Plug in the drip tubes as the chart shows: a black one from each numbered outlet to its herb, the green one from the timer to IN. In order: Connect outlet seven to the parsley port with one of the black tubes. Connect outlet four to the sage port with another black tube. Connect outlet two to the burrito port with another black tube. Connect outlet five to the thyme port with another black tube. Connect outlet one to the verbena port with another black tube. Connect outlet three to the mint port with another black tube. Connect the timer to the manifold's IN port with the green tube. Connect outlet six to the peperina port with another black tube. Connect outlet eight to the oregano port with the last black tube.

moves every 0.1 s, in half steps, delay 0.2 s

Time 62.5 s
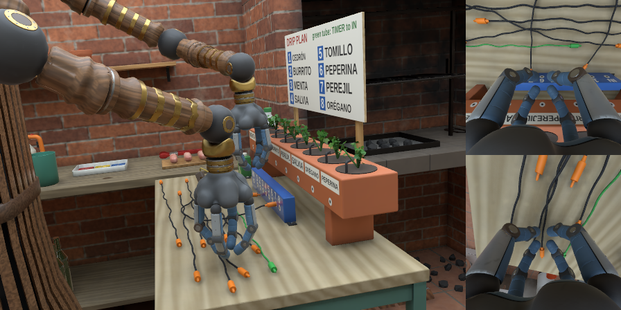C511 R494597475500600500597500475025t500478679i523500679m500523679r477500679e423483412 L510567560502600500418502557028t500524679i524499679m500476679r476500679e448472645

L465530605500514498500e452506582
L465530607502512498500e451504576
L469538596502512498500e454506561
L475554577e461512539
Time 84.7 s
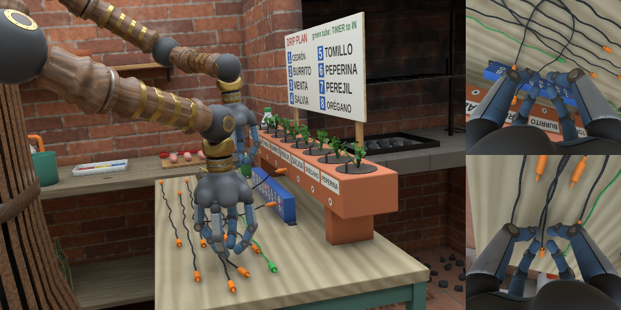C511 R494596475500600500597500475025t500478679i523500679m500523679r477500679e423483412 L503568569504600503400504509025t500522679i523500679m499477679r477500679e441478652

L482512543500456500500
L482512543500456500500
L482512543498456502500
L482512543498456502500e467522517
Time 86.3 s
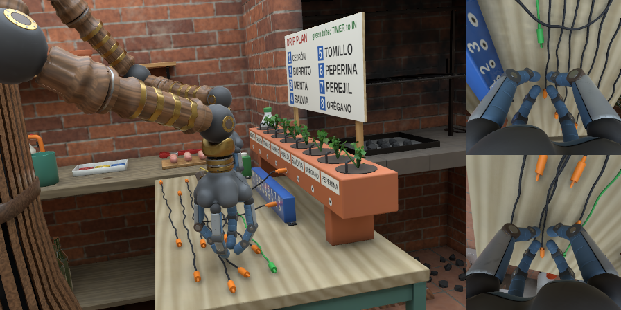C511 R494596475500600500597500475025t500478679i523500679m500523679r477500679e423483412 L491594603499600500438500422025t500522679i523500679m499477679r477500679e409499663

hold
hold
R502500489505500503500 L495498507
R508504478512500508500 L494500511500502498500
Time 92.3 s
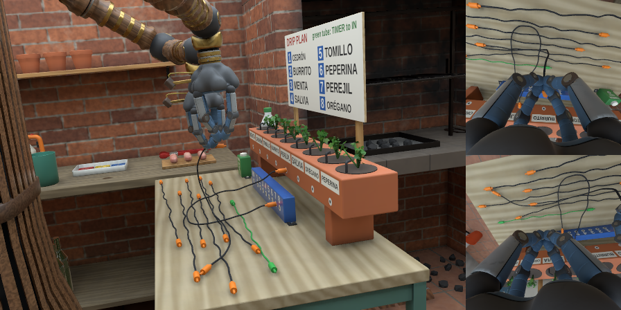C511 R493538521505600500568497574003t500490680i510502681m499512679r486500678e463450422 L482553571504600502411503545002t500511677i511501677m502489676r490502676e437472665

hold
Ri492499496
Rm501496498
R496500501500502500500t500503498i493500496 L498502502
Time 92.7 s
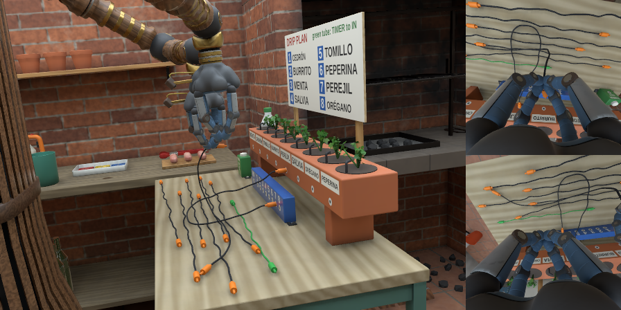C511 R494538521505600500568497573003t500490679i510502681m498513678r487500678e463450422 L482553571504600502411503545002t500511677i511500677m501489677r489502677e437472665

R495504497500510500500t500498499i498500497m501500499r500500499 L511518502500502500500
R494512493500520500500t500490500i508500499m501507500r494500501 L525540503500506500500
R495518487500532500500t500486500i514500499m501510500r491500501 L540564506500508498500
R494524483500540500500m501509501 L551580508500508498500t500488493i483500489m499517489r517498489e508514472
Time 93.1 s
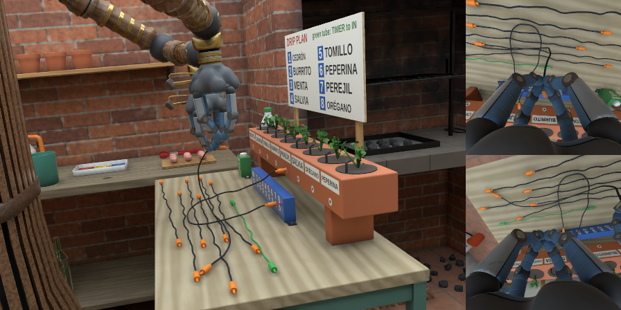C511 R494540520504600500573497568008t500487678i512502679m499514678r485500678e461452422 L485557572504600502412503547002t500511677i511500677m501489677r489502677e438473664

R492526481500544502500t500495500 L555584507500510498500t500486491i479500486m499521486r521498486e511514465
R492526481500544502500i503499500 L550584506500508498500t500483489i475500483m499525483r525498483e508520461
R494526481500544500500 L533582503497506496500t500481487i472500480m499528480r528498480e502526463
R494526483500544500500 L519578502t500478485i469500476m499531476r531498476e497528466
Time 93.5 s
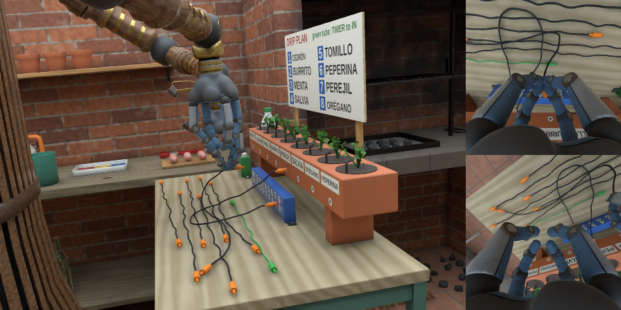C511 R493545516503600499591498541027t500476679i524502679m499523679r478500679e455460420 L497576573504600502415502553002t500511677i511500677m501489676r489502677e440476656

R494524483500544500500 L513572503t500476482i466499472m499535472r534498472e497526466
R494524483500542500500t500501500i499499500 L511564502500500498500
R498524480500544500500 L509544504
R498526480500544500500e473530499 L507524503t500476483
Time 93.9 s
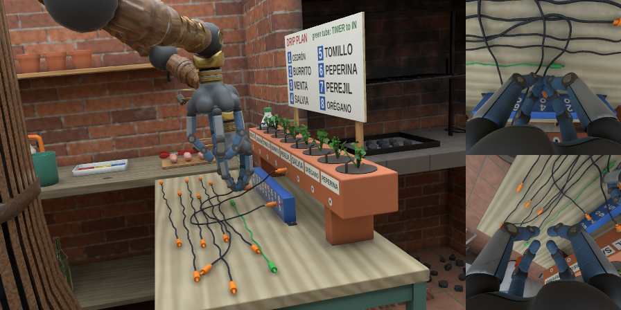C511 R492551511502600498600498508027t500476679i523501679m500523679r478500679e448467418 L501593573504600501416503554001t500511677i510500676m501490676r490501676e439482649

R498526480500544500500 L502508502
R496524480500544500500 L500500502t500481488i473500480m499528480r527499480
R495524478500544500500 Lt500487492i480500487m499520487r520499487
R497526478500542500500 Lt500491494i485500491m499515491r515499491
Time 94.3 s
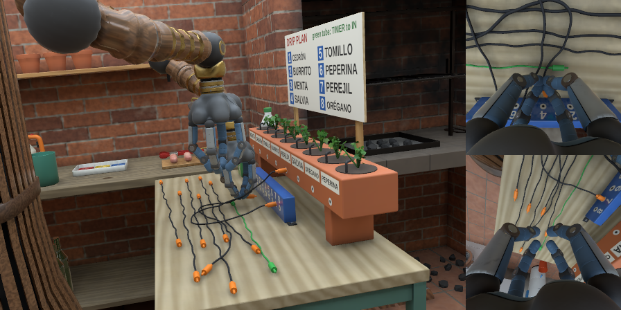C511 R492557506500600498596499474026t500477679i523500679m500523679r478500679e440475418 L502596573505600501416504554001t500511677i510500676m501490676r490501676e439483647

R499526478500542498500 Lt500490494
R497524478500544498500e470528502
R497524478500544500500
R499524476500544500500
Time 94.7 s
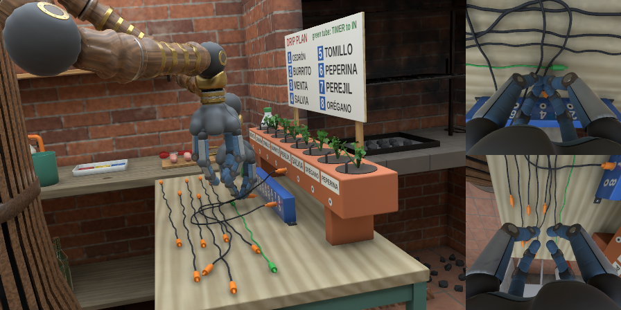C511 R492564501500600499582499443026t500477679i523500679m500523679r478500679e432482417 L502596573505600501416504554002t500511677i511500677m501489677r489502677e439483647

R497526476500544498500
R497526474500544498500
R497524474500542500500e465526507
R499524474502542500500e467524509
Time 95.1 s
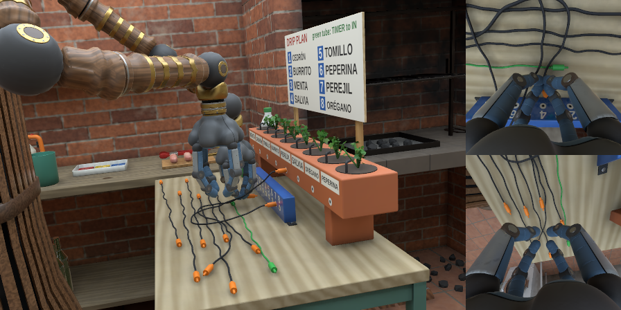C511 R492570495500600499558499419026t500477679i523500679m500523679r478500679e423489419 L503596573505600501416504554002t500511677i511500677m501489677r489502677e439483647

R499528474500542498500e466526511
R496534472500538498500e468526513
R494548471500526498500e471520508
R491562467500512498500
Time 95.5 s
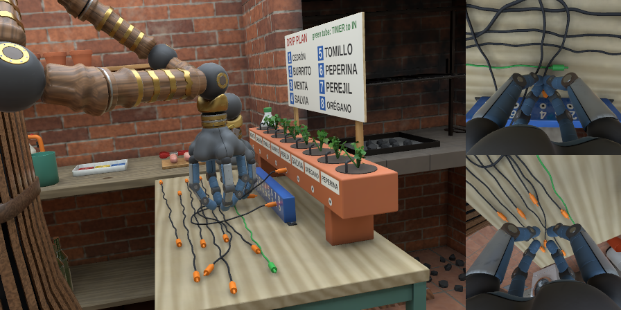C511 R492576489500600500530500405026t500477679i523500679m500523679r478500679e414495420 L503596573505600501416504554002t500511677i511500677m501489677r489502677e439483647

R489572470500504500500
R492570473
R494552483
R497530495
